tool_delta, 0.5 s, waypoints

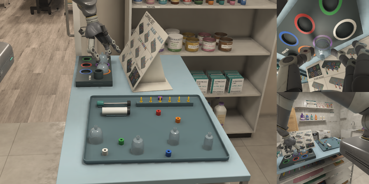R -165 626 1585, 26 95 -15, 55 -2 84, 46, tips 0 -37 176, 30 95 176, 0 33 178, -30 101 174. Base. Camera 703, 1 46 89, 100 -3 0

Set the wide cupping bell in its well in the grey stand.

R503499510499501500485t500512497i500500500m500483496r500507495 B500500500
